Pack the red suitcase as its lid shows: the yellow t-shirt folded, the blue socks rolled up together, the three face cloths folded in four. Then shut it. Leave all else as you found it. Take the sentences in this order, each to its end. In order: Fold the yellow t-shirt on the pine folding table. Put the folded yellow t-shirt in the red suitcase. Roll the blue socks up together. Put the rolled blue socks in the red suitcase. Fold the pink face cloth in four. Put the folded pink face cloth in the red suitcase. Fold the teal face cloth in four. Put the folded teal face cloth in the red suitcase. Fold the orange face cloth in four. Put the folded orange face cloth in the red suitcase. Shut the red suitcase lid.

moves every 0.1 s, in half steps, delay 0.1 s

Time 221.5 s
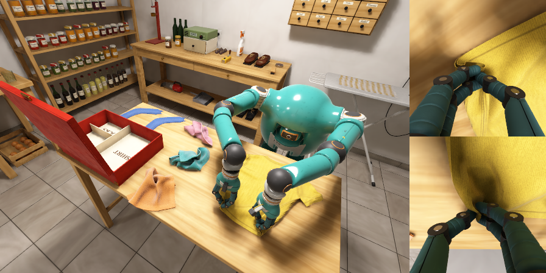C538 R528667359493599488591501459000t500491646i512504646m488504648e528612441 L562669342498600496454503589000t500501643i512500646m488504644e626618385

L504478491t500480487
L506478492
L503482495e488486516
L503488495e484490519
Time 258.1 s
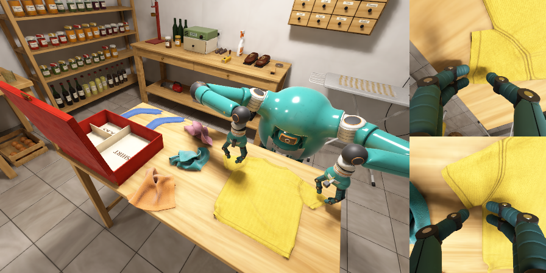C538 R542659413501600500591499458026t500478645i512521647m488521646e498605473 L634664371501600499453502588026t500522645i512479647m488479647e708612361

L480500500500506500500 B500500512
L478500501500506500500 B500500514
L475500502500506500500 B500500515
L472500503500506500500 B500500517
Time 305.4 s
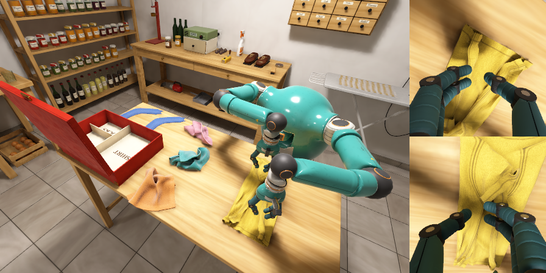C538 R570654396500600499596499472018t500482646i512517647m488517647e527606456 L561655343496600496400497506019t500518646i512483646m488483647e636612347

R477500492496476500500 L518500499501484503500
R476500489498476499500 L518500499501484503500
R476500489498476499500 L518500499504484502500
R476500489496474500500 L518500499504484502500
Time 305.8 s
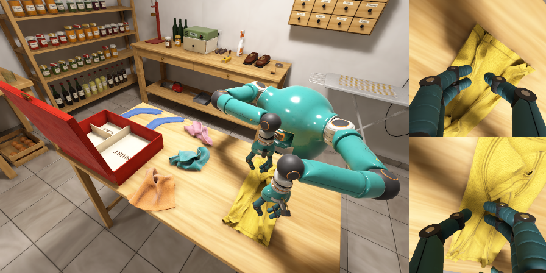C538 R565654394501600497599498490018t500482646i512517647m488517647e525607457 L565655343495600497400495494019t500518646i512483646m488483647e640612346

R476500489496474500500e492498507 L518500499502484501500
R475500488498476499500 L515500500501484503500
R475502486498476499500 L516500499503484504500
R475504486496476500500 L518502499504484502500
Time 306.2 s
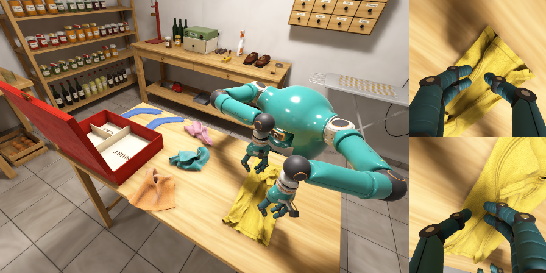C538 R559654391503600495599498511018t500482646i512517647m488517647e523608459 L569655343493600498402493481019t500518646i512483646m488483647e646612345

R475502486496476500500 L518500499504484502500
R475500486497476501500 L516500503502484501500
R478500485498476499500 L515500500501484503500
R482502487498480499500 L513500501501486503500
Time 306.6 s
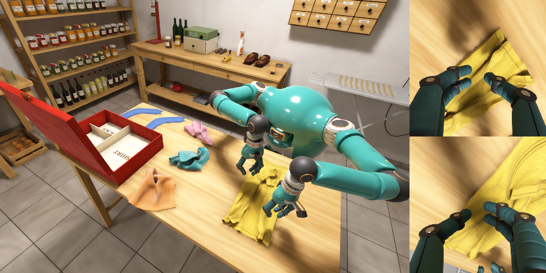C538 R555655389503600493596499527018t500482646i512517647m488517647e522609459 L572655343492600499405492470019t500518646i512483646m488483647e649612344

R486502491498486499500 L511500501502490501500
R494500495
R496500498
R500500500499500502500
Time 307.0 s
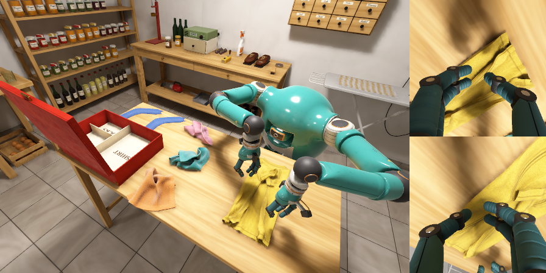C538 R552655387505600493594498535018t500482646i512517647m488517647e522610459 L574655343491600499407492464019t500518646i512483646m488483647e652612344

hold
R500500500
hold
R497500501 L496500503 B500500501
R496500505 L492500503 B500500503
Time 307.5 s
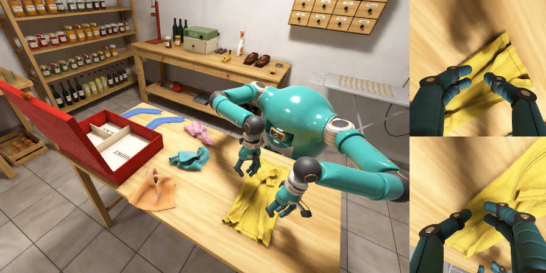C538 R552655387504600493594499535018t500482646i512517647m488517647e522610459 L574655343491600499407492465019t500518646i512483646m488483647e652612344

R492500507500502500500 L489500506500502500500 B500500506
R489500508500504500500 L486500507500504500500 B500500508
R486500511500506500500 L481500509500504500500 B500499510
R484500515500506500500 L475500511500504500500 B500499512
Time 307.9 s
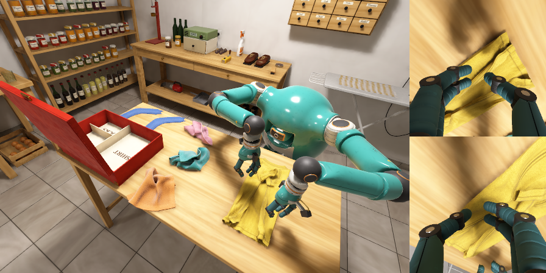C538 R552655387504600492594499535018t500482646i512517647m488517647e522610459 L574655344491600499407492464019t500518646i512483646m488483647e652612344

R481500518500506500500 L472498513500506500500 B500500515
R480500519500506500500 L469498514500508500500 B501500516
R477500520500506500500e480498524 L467500513500508500500 B501499518
R474500523501508498500e478496527 L463502518500508500500 B500499519
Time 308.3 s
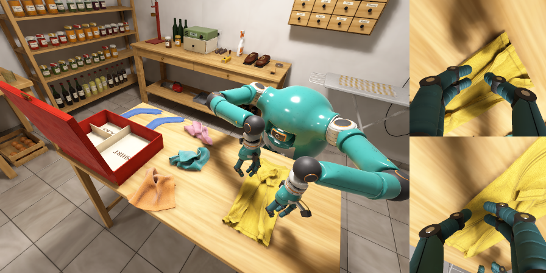C538 R552655387504600492594499535018t500482646i512517647m488517647e519611458 L574655343492600500407492465019t500518646i512483646m488483647e652613346

R473500525501508498500e478498527 L460500519499508502500 B500499521
R475500526500508500500 L460498519499508502500 B500500522
R472500527500508500500 L458500520500508500500 B500500523
R469500528500510500500 L457502522500510500500 B500499523
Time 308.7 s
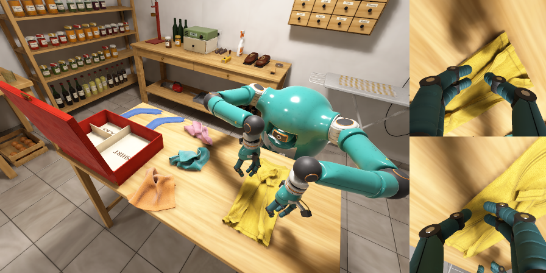C538 R553655387504600492594499535018t500482646i512517647m488517647e516610456 L574655344491600499407491464019t500518646i512483646m488483647e652613348

R469500528500510500500 L455500521500510500500 B501499524
R469500528500510500500 L455500521500510500500e458494509 B501499524
R470500526502510501500 L456500519500510500500 B500499524
R472500527502508501500 L458500520500508500500 B500499523
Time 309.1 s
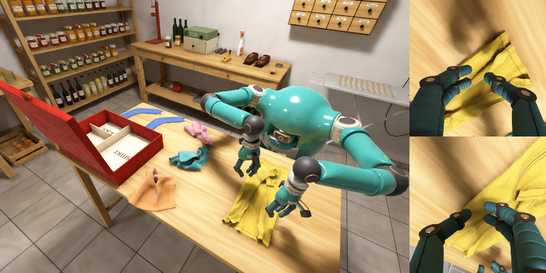C538 R552655387504600492594499535018t500482646i512517647m488517647e512611454 L574655343492600499407492465019t500518646i512483646m488483647e651613350

R471498529500508500500 L457500522500508500500 B500499523
R470500526500510500500 L458500520500508500500 B501500522
R473502525500508500500 L460500519499508502500 B501500521
R476500522500508500500e483492527 L464500516499508502500 B500499520
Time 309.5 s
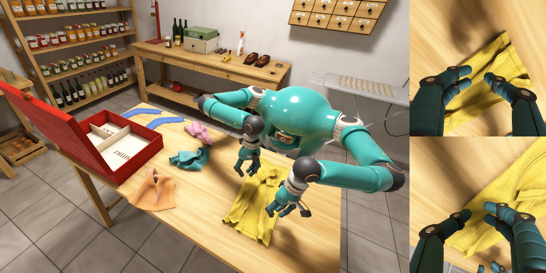C538 R552655387504600492594499535018t500482646i512517647m488517647e509611452 L574655344492600499407492464019t500518646i512483646m488483647e651613354

R477500520500508500500 L466500515500508500500 B500499519
R479498521500506500500 L468498516500506500500 B500499517
R481502518501506498500 L472502513500506500500 B500500515
R482500514500506500500 L475500511500506500500 B500500513
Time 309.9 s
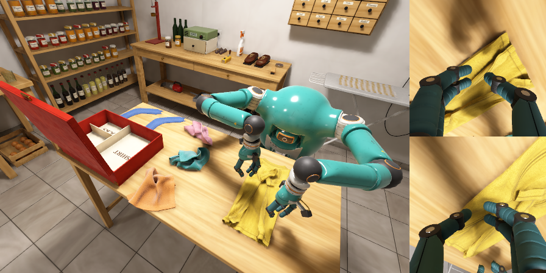C538 R553655387504600492593499536018t500482646i512517647m488517647e507610450 L574655344491600499407492464019t500518646i512483646m488483647e651612356

R486500511500504500500 L480500510 B501500511
R489500510500502500500 L483500508500502500500 B500499509
R492500507500502500500 L487500505500504500500 B500499507
R495500506500502500500 L492500503 B500500505
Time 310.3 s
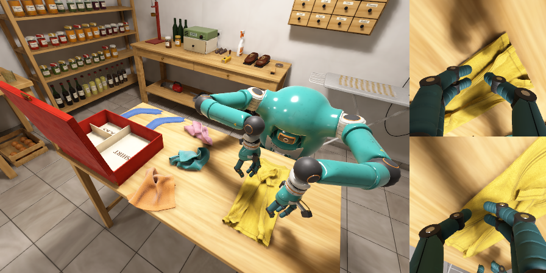C538 R552655387504600492593499536018t500482646i512517647m488517647e506611449 L574655343492600500407492464019t500518646i512483646m488483647e651612358

hold
hold
hold
hold
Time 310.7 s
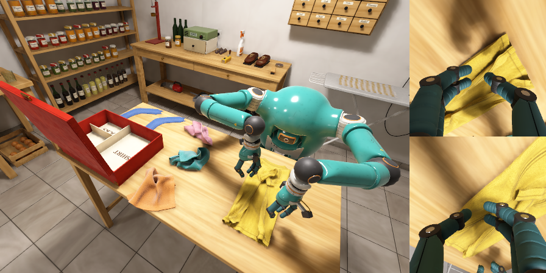C538 R553655387504600492593499536018t500482646i512517647m488517647e505611449 L575655343492600499407492464019t500518646i512483646m488483647e651612359

R497500492500494500500t500496500i500504500m500504500 L498500499502494501500t500504500i500496500m500496500
R493500481498488499500 L496500498504488502500
R489502471496482498500 L495502497504482500500t500503500m500497500
R487502465496478498500 L493502497504478500500
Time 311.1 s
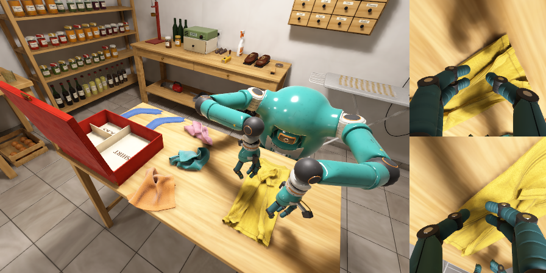C538 R552655384505600492591499541024t500479646i512520647m488520647e506611448 L574655343491600501409492459025t500522646i512480646m488480647e651612359

R484502464498476499500 L492502494506476501500
R485502462498476499500 L491502491505476503500
R485504460496476498500 L489504490505476503500
R485506460496476498500 L489504490506476501500
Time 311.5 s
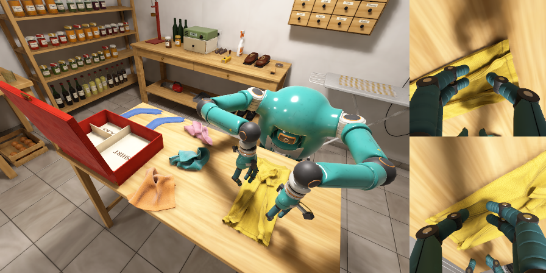C538 R548656375508599491581498559026t500478646i512521647m488521647e509613444 L572656341490599503420493441026t500522646i512479646m488479647e648613360

R483506461496476498500 L490506489506478501500
R484506459496476498500 L490506489505478503500
R484506459496476498500 L491508487505476503500
R484508457496476498500 L489508486506476501500
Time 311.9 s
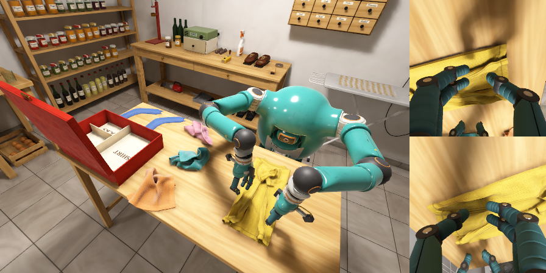C538 R545657367511599491571498571026t500478646i512521647m488521647e511615440 L570657339488599506429495429026t500522646i512479646m488479647e646614360

R483508457496476498500 L489510486504476500500
R484510457496476498500 L489510486504476500500
R484510457496476500500 L490510484505476503500
R483512457496478500500 L488512483505480503500
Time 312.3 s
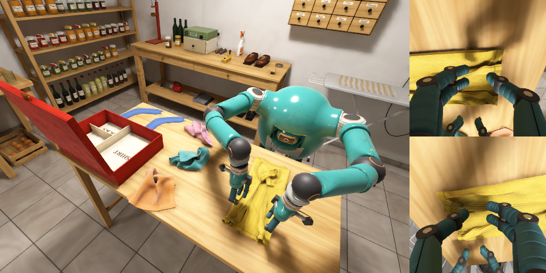C538 R541659357514599492555499584026t500478646i512521647m488521647e518616433 L567659336486599508445499416026t500522646i512479646m488479647e642615362

R483524457496488498500 L487520481502488501500
R483534457498496499500 L487526481
R486534463 L488528483500498500500
R491526472 L491522487
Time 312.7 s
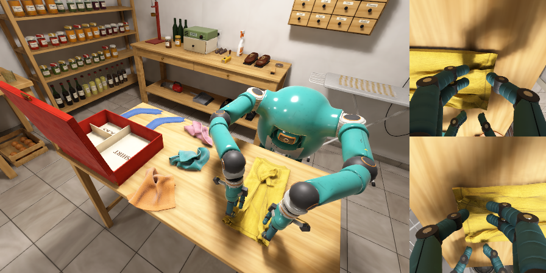C538 R538665349516598492550499587026t500478646i512521647m488521647e524618428 L565663332485599508450500413026t500522646i512479646m488479647e639616363

R493516486 L497512492
hold
R500500500 L500500500
hold
hold
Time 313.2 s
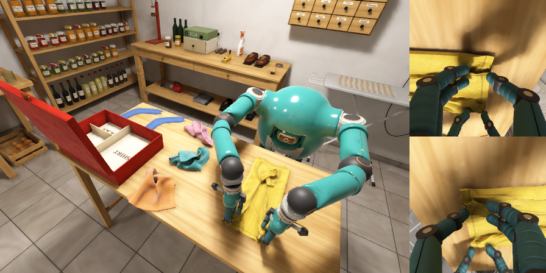C538 R537667346515598492550500587026t500478646i512521647m488521647e528619425 L564666331485598509450500413026t500522646i512479646m488479647e636618364

R500502500 L500502500
R499506502 L500506500
R499510502 L503510499
R497510501 L503512499
R496512503 L504512497
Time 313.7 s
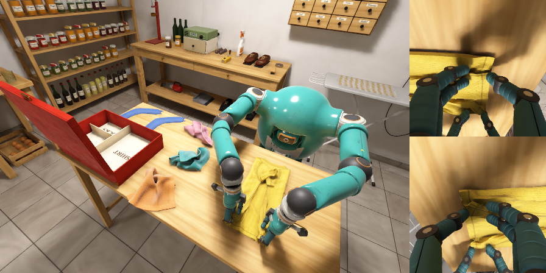C538 R537668347515598492550500587026t500478646i512521647m488521647e527620426 L564667331485598509450500413026t500522646i512479646m488479647e636618364

R496512503 L503512499
R497510501 L503510499
R499506502 L503506499
hold
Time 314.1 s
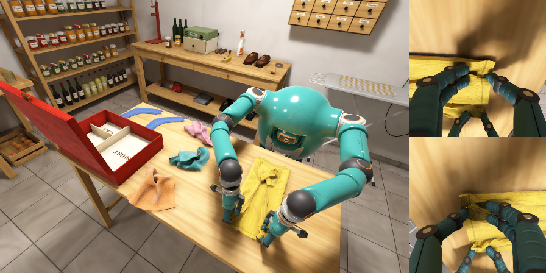C538 R536671347515598492550500587026t500478646i512521647m488521647e526621426 L565669331485598508450500413026t500522646i512479646m488479647e637620364

hold
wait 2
R500502500 L500502500
R501504498 L499504502
R501506498 L499506502
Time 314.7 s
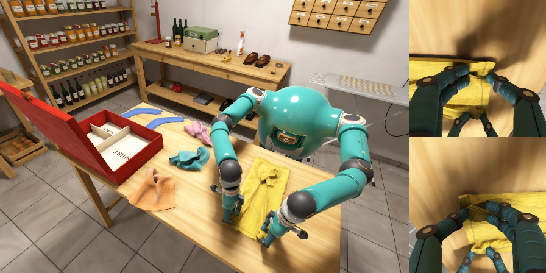C538 R536671347515598492550500587026t500478646i512521647m488521647e526621426 L565670331485598508450500413026t500522646i512479646m488479647e638620364

R501508498 L498506499
R500508500 L498508499
R500508500 L499508502
R501508498
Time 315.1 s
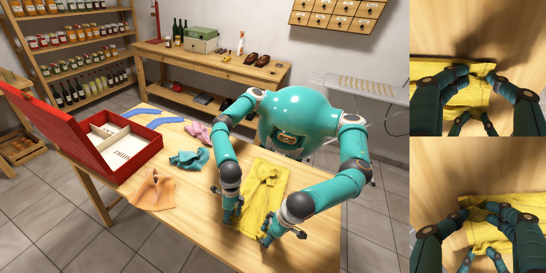C538 R536672347515598492550500587026t500478646i512521647m488521647e526622426 L565671331485598509450500413026t500522646i512479646m488479646e637620364

Li500500501
L498506499
R500508500 L498508499
hold
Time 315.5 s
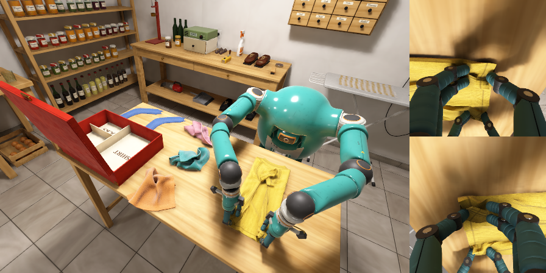C538 R537673347515598492550500587026t500478646i512521646m488521647e527622426 L565671331485598508450500413026t500522646i512480646m488479646e637621364

Ri500501501 Li500499502
hold
Li500498502m500499501
Li500498501
Ri500502502
hold
L498508499503502499500i500497501
R501508498 Lm500499500
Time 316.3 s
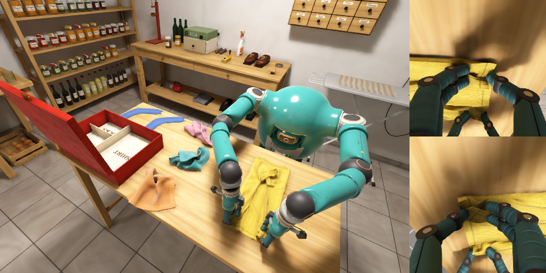C538 R537673347515598492550500587026t500478646i512520646m488521647e526622426 L565671331485598509450500413026t500522646i512480647m488479647e637620364

L498506499500500500500
hold
Ri500503501
Li500497501
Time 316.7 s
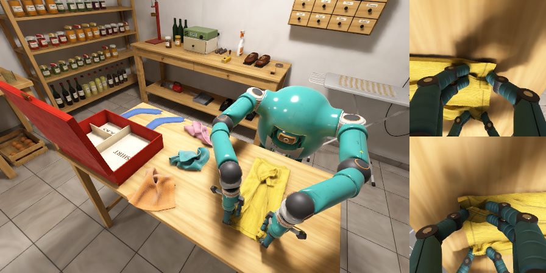C538 R537673347515598492550500587026t500478646i512520647m488521647e527622426 L565671331486599509450501413026t500522646i512480646m488479647e636620364

Lm500499500
Rt500505500i500496500m500495500 Lt500495500i500504501m500505500
R502508501i500495500 L500508500i500505500
Rt500505500m500495500 L502508501t500495500i500505500m500505500
R500508500t500505500i500496500m500495500 L502508501t500495500i500505500m500506500
R499508502t500505500i500496501m500495500 Lt500495500i500505500m500505500
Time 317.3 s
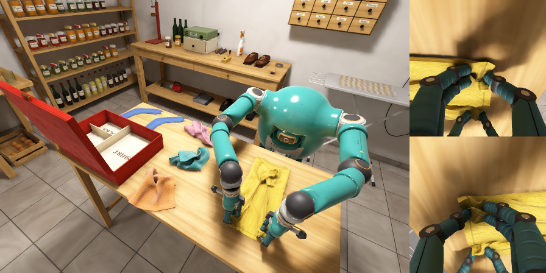C538 R537673347515598492550500587017t500482646i512517646m488517647e526622426 L565671331485598509450501413018t500518646i512483646m488483647e637620364

R501508503t500505500m500495500 L500508500t500495500i500504500m500506500
Rt500505500i500496501m500494500 L502508501t500495500i500504501m500506500
R500510500t500505500i500495500m500494500 L502508501t500494500i500504501m500506500
R499510502t500506500i500495500m500494500 L502508501t500494499i500504500m500506499
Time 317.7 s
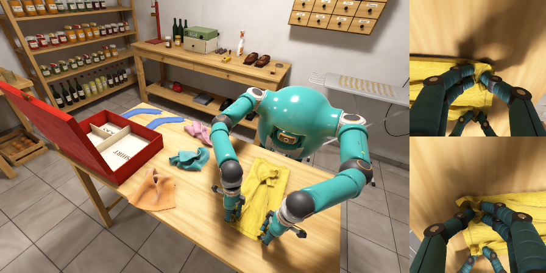C538 R537673348515598492550500587006t500488646i512512647m488511647e525623427 L565671332485598509450501413006t500512646i512488646m488489647e638621363

R499508502t500506499i500495500m500494499 Lt500494499i500505500m500507499
R499510502t500506499m500493499 L500508500t500494499i500505500m500507499
R499510502t500507499i500495500m500493499 L502508501t500499499i500505500m500505499
R499508502t500502499i500501500m500493499 L502510501t500499499i500505500m500502499
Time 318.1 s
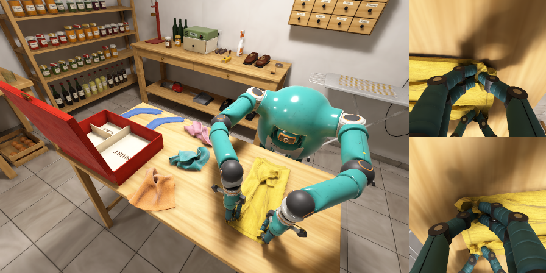C538 R538673349515598491550500587000t500491647i512508646m488507648e524623428 L565671333485598509450501413000t500509647i512492647m488492648e639621363

R499510502t500513494i500492497m500490495 L502510501i500506500
R499510502t500523487i500484493m500482490 Lt500497499i500501500m500504499
Rt500530482i500479490m500477487 Lt500487494i500507496m500511495
Rm500477487 Lt500477488i500515492m500519491
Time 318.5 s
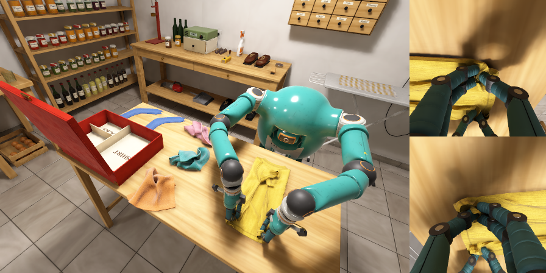C538 R538673349515598491550500587000t500493646i512506646m488505647e524623428 L566671333485598509450500413000t500510646i512495647m488492648e640621362

L500508500t500472483i500520489m500524487
Li500519490
Li500518490
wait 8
R499500502 L502498501
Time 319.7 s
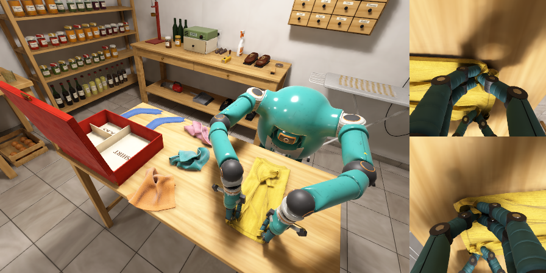C538 R538673349515598491550500587000t500493646i512506646m488505647e524623428 L566671333485598509450500413000t500508645i512496645m488494647e640621362

R502492505 L503490504
R503482508 L504480506
R506472511 L507472510
R507468514 L509470513
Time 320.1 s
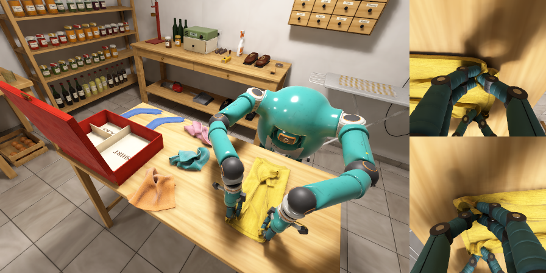C538 R538670350515598492550500587000t500494646i512506646m488505647e523622429 L566668334485598509450501413000t500507645i512497645m488494647e641620362

R508472515 L508474515
R509474518 L510474516
R510476520 L511474518
R512478521 L512476521
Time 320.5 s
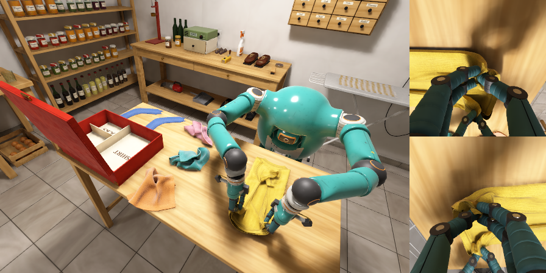C538 R541663354515598491550500587000t500494646i512506646m488505647e519620432 L569661338485599509450500413000t500507645i512497645m488494647e646617360

R513478524 L511480523
R513480524 L513482524
R513482524 L513482524
R514486522 L513482524503500499500
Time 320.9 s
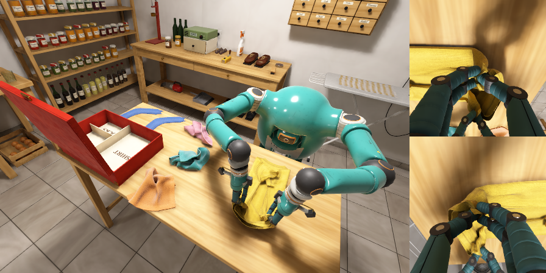C538 R543659359515598491550500586000t500494646i512506646m488505647e517618434 L571657342485598509450500413000t500507645i512497645m488494647e649615359

R513486524 L516484523
R514486526 L515486525
R514486526 L514486526
R514486526e486488516 L516488527
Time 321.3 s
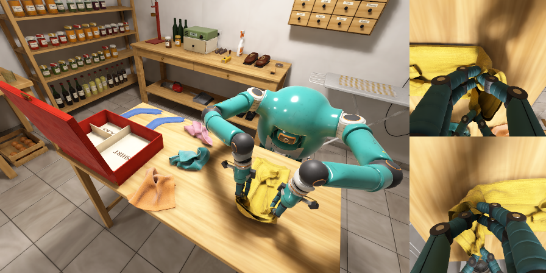C538 R546656364515598491550500587000t500494646i512506646m488505647e514618437 L574654348485598510450501413000t500507645i512497645m488494647e653614358

R517488525 L516488527
R514492522 L514492522
R510494516 L508492515
L506498507
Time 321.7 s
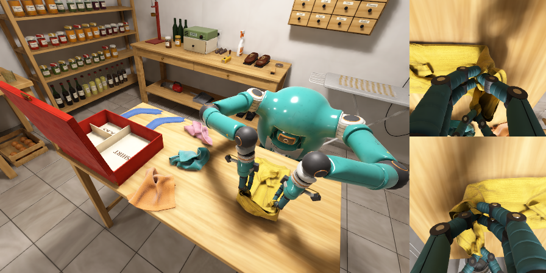C538 R549654369515598491550500587000t500494646i512506646m488505647e512616440 L577652353485598509450501413000t500507645i512497645m488494647e657614357

R501500503 L501500503
hold
hold
hold
hold
